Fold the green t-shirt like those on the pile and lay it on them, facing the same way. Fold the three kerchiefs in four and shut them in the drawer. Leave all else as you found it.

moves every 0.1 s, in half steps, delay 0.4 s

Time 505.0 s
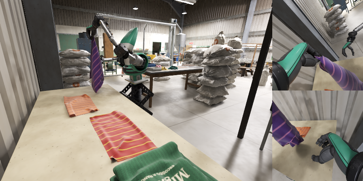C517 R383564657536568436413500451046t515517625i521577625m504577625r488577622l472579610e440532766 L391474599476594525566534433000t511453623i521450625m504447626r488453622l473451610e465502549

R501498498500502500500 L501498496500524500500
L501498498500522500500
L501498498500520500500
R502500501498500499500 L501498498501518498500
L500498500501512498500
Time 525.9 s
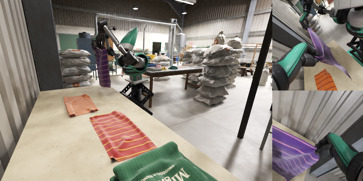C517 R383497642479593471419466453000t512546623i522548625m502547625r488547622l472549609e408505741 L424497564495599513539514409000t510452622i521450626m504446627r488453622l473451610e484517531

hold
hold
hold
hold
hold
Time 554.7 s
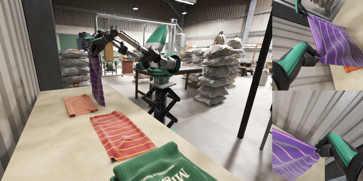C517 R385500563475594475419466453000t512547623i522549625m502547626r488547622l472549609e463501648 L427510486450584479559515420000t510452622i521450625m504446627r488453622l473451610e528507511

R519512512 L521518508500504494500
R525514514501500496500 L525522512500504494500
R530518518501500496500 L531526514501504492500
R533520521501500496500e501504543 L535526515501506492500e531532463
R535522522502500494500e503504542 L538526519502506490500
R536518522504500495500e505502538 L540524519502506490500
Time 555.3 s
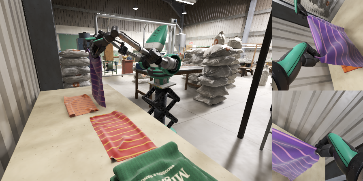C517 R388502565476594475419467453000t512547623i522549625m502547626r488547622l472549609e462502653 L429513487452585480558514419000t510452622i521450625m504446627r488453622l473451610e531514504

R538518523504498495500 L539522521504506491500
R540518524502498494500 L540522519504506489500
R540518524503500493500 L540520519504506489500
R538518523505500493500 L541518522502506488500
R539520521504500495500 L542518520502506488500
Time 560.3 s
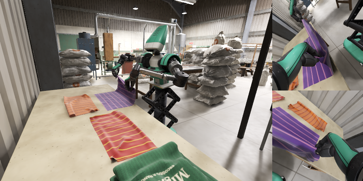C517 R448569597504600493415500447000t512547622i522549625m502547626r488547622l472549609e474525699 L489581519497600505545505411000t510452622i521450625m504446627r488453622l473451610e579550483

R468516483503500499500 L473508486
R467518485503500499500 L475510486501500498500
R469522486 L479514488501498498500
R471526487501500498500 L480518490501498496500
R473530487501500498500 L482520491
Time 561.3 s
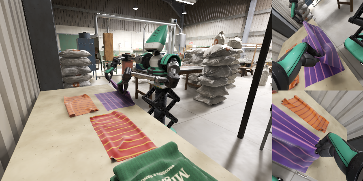C517 R431579588509600497416506447000t512547622i522549625m502547626r488547622l472549609e465525686 L475587513503600508546505411000t510452622i521450625m504446627r488453622l473451610e563554487

R473530486501500498500e490502477 L480520490501498498500
R473532486501500496500 L480520490501496498500
R471530487 L480518490
R471530487501500498500 L479518488500498500500
R472530485501500496500 L477518487500498500500
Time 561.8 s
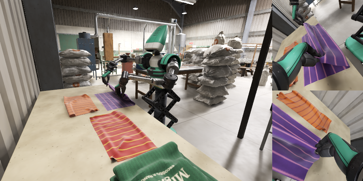C517 R424588585512599499416509446000t512547622i522549625m502548626r488547622l472549609e462527680 L470593510505599509548505412000t510452622i521450625m504446627r488453622l473451610e558555489

R470526484 L477518487498498499500
R470522484503500499500 L475516488498496499500
R468518483503500499500 L471514487500496500500
R466518483501502498500 L470514482500496500500
R464516482501502498500 L468512482498496499500
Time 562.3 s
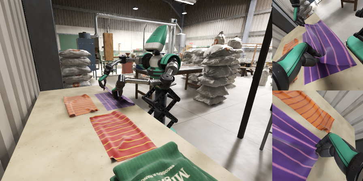C517 R416597580515599501417513446000t512547622i522549625m502548626r488547622l472549609e459530672 L464599507506599510550505414000t510452622i521450625m504446627r488453622l473451610e552556492

R466512483503500499500 L466510483498496499500
R469510486e496502466 L468508483500496500500
R475506488501500498500 L475506486500496500500
R482502491 L482504491
R491500495 L489502494
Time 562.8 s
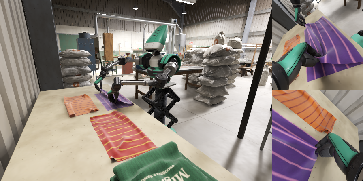C517 R407602576517598503417516447000t512548622i522549625m502548626r488547622l472549609e457533661 L456602503507599509553504415000t510452622i521450625m504446627r488453622l473451610e541555498

hold
hold
hold
hold
R496500499 L499498497
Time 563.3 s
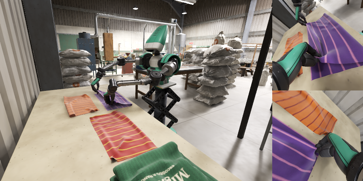C517 R402604573519598503417518447000t512548622i522549625m502548626r488547622l472549609e456533656 L450604500507599510555505417000t510452622i521450625m504446627r488453622l473451610e535553502

R494500498 L494498493
R493500497 L491498490
R491500496 L490500488
R491500496 L488500487
R490500498 L490500488
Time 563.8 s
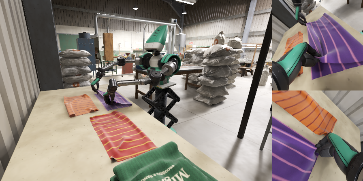C517 R401604573518598503417517447000t512548622i522549625m502548626r488547622l472549609e456534656 L450604499506599510555505417000t510452622i521450625m504446627r488453622l473451610e534552503

R490504498 L493502489
R492508499 L498506493497498501500
R494510500 Le491496507
R496508500 L503504497498500499500
R497506501
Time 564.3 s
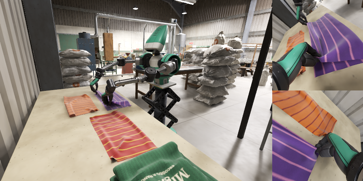C517 R399605572519598503417517447000t512548622i522549625m502548626r488547622l472549609e456535653 L447604496506599510555505417000t510452622i521450625m504446627r488453622l473451610e524545512

hold
hold
hold
Rt508531482m503489494 L503500499500500500500r500499500
Rt506518490i498489495m502497497r499508501l498507501 Lt508482490i499509495m501506495r499492501l498494501
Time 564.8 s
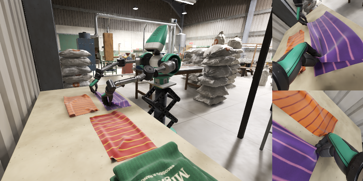C517 R398607571519598503417517447000t512548622i522549625m502548626r488547622l472549609e456536652 L447605496506599509556504417000t510452622i521450625m504446627r488453622l473451610e523544513

Rt504492500i500510501m501514500r498518502l497518502 Lt506509500i500488501m500492498r499481501l497482501
Rt503472503i501525501m500524500r499526500l500528500 Lt505528503i500475500m500483499r499471501l499474500
Rt503466503i499525500m500520500r501519499 Lt505534504i499475500m500480499r500480500l501480499
R502498501t502472501i498520498m501514499r502509498 Lt502527502i499482499r501492498
Rt500490499i499508499m501508499r501506499l501505499 Lt500511500i500494500r501496498l502494499
Rt500499500 Lt500502500i500499500m500498500
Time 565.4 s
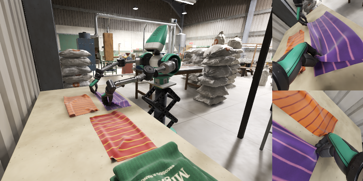C517 R398607572518598503417517447000t512546621i522553626m503555625r486559623l470561611e456536652 L447605496506599509556504417000t512453621i522444626m504441626r487441623l470440611e523544513

hold
Ll500499500
hold
hold
hold
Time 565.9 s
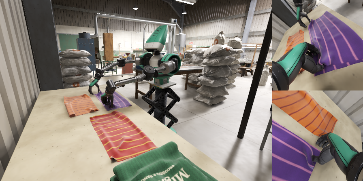C517 R398607572518598503417517447046t515516624i521577625m504576625r488577621l472579609e456535652 L447605496506599509556504417046t515484625i521423626m504423625r487423621l473422609e523544513

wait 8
R496498500 L501498498
R492498499 L503498497
R494498500
hold
hold
R491498496 L503492497
R479498492 L505486493
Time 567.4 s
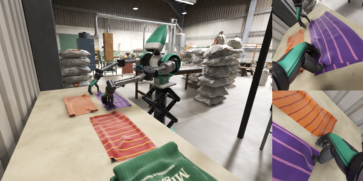C517 R397606572519598503417517447046t515516625i521577625m504577625r488577621l472579609e456536651 L447605495506599509556504417046t515484625i521423626m504423625r487423621l473421609e523544512

R472494489 L507478492
R466488487 L510470491500502500500
R466476494 L511460489
R472466500 L512454492
R480456507 L515456495
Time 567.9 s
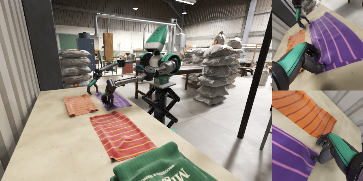C517 R393606570519598503417518447046t515516625i521577625m504577625r488577621l472579609e457537647 L448602494506599509555504417046t515484625i521423626m504423625r487423621l473421609e526546509

R490450509 L516460497
R495446513 L517464500
R499448513 L516466502
R501452513 L516468502
R504456517e498474523 L516468502
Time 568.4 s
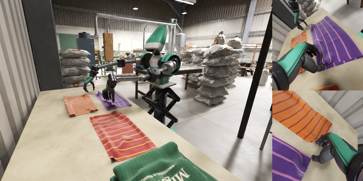C517 R386598570519598503417517447046t515516625i521577625m504577625r488577621l472579609e457536641 L451592492506599509555504416046t515484625i521423626m504423625r487423621l473421609e531546503

R514460520e499470536 L516470502
R521462525e500476545 L516470502
R528464528 L518470503
R534468530 L518472505
R535472531 L518476505
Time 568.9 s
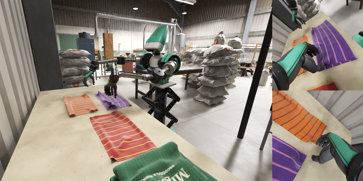C517 R387584575518598503417517447046t515516625i521577625m504577625r488577621l472579609e456528649 L456583492506599509555504416046t515484625i521423626m504423625r487423621l473421609e539547497

R534476528 L516478504
R529482524 L512482502
R523488517 L507488503
R513494511 L504494501
hold
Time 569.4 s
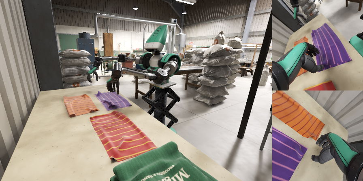C517 R396576582518598503417517447046t515516625i521577625m504577625r488577621l472579609e457524663 L461576493506599509555504416046t515484625i521423626m504423625r487423621l473421609e544547494

hold
hold
hold
hold
B497499500
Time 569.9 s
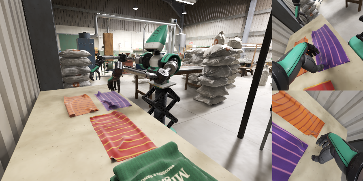C517 R399574585518598503417517447046t515516625i521577625m504577625r488577621l472579609e458523667 L462574494506599509555504416046t515484625i521423626m504423625r487423621l473421609e545547493

B485496499
B470492499
B457489498
B451488498
B452488498
B459490498
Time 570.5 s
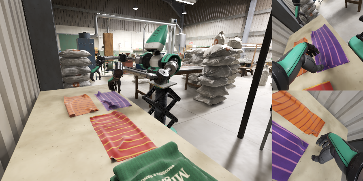C517 R402576589519598504417518447046t515516625i521577625m504577625r488577621l472579609e463523672 L465576497507599510554504416046t515484625i521423626m504423625r487423621l473421609e549547498

B471493498
R494506493 L494506493 B486497499
hold
hold
hold
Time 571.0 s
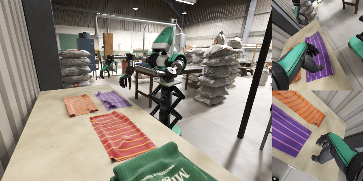C517 R421574608518598503416517448046t515516625i521577625m504577625r488577621l472579609e481523688 L483574516506599509554504416046t515484625i521423626m504423625r487423621l473421609e566547514

hold
hold
hold
hold
R521502508498500506500t500504500i500498500m500498500r500498500l500497500
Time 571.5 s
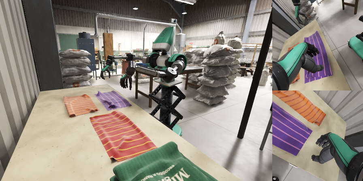C517 R421574607518598503417517448046t515516625i521577625m504577625r488577621l472579609e482523689 L483574515506599509554504416046t515484625i521423626m504423625r487423621l473421609e566547514

R547500522495502513500t500506500i500495500m500495500r500495500l500495500
R570500535491502518500l500495500
R583506540488502521500t500502499i499500500m500501500
R591514541489504524500t500508499i500497500m500499500
R591520541487504527500t499500500i500498500
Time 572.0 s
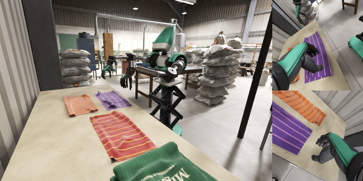C517 R426575609514599501415512448041t516519625i521575625m504575625r488575622l472577609e484524696 L483575515506599509554504416046t515484625i521423626m504423625r487423621l473421609e566547514

R585522536487502529500t500504500m500498500
R577526534485502528500t500497500m500499500
R569536533485502528500t500498500
R563548530487502529500
R555554525487502529500
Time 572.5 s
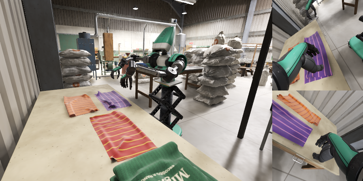C517 R448578620488599489414485451032t515524624i521571625m504572625r488572621l472574609e497529720 L483574515506599509554504416046t515484625i521423626m504423625r487423621l473421609e566547514

R534538513490502520500
R511514504
R500502500
hold
hold
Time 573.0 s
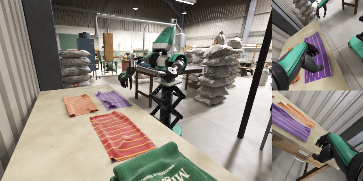C517 R463588626464591478421458456034t515523624i521571625m504572625r488572621l472574609e508534731 L483574516506599509554504416046t515484625i521423626m504423625r487423621l473421609e566547514

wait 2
R498518499499500502500
R496540499
R495558496499502504500
R495568496500502506500e470514472
R497574497496502511500
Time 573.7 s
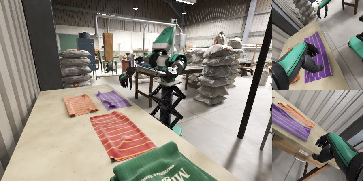C517 R463589626463590478421457457034t515523624i521571625m504572625r488572621l472574609e508535730 L483574516506599509554504416046t515484625i521423626m504423625r487423621l473421609e566547514

R498576499494502517500
R504578501490502522500
R506572502486500527500
R508566501485498528500e478550457
R508562501484500530500e480554452
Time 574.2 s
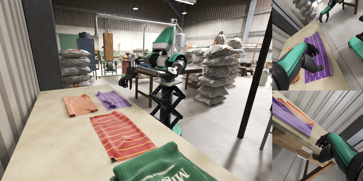C517 R461606625457587476423451459034t515523624i521571625m504572625r488572621l472574609e501540723 L483574515506599509554504416046t515484625i521423626m504423625r487423621l473421609e566547514

R506556502484500530500e485558449
R507552503484500530500
R506544500486500527500
R506536500487500523500
R504526501490500520500
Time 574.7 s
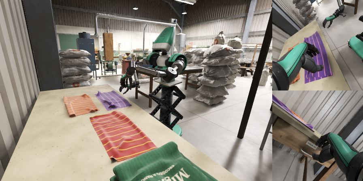C517 R462623625439572467437430466034t515523624i521571625m504572625r488572621l472574609e496551714 L483574516506599509554504416046t515484625i521423626m504423625r487423621l473421609e566547514

R504518501492500514500
R502510501495500507500
hold
hold
hold
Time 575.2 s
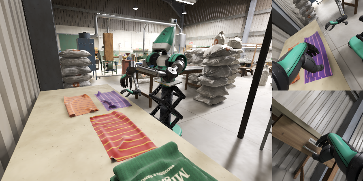C517 R463633625424550459456414476034t515523624i521571625m504572625r488572621l472574609e496566703 L483574515506599509554504416046t515484625i521423626m504423625r487423621l473421609e566547514

R493504495
R486508491
R482512485
R477514483
R472516479
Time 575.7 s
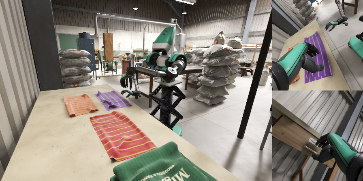C517 R462635625422547458458412478034t515523624i521571625m504572625r488572621l472574609e496568701 L483574516506599509554504416046t515484625i521423626m504423625r487423621l473421609e566547514

R470516478e494508472
R469512480
R471506480
R476504484
R483502489
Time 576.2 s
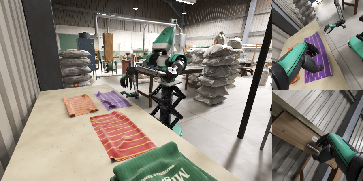C517 R456639620422547458458412478034t515523624i521571625m504572625r488572621l472574609e496571695 L483574516506599509554504416046t515484625i521423626m504423625r487423621l473421609e566547514

hold
R498500499
hold
hold
Rt500502500i500498500m500498500r500498500l500497500
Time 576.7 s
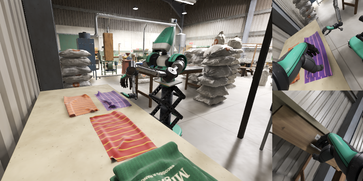C517 R450641616422547458458412478034t515523624i521571625m504572625r488572621l472574609e495572692 L483574515506599509554504416046t515484625i521423626m504423625r487423621l473421609e566547514

R500498500t500504500i500496500m500496500r500495500l500495500
Rt500504500i500496500m500496500l500495500
Rt500504500i500496500m500496500r500495500l500495500
Rt500504500i500496500m500496500r500495500l501495500
Rt500504500i500496500m500496500r500495500l501495500
Rt500504500i500495500m500496500r500495500l500495500
Rt500504500i500495500m500496500r500495500l500495500
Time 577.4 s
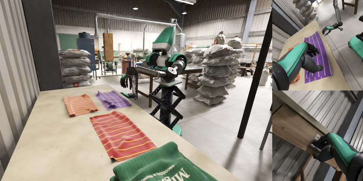C517 R450641616422547458458412478025t515527624i521567625m504567625r488567621l472568609e495572692 L483574515506599509554504416046t515484625i521423626m504423625r487423621l473421609e566547514

Rt500504500i500495500m500496500r500495500l500495500
Rt500504500i500495500m500496500r500495500l500495500
Rt499504500i500495500m500495500r500495500l500495500
Rt499504500i500495500m500495500r500495500l500495500
Rt500504500i500495500m500495500r500499500l500496500
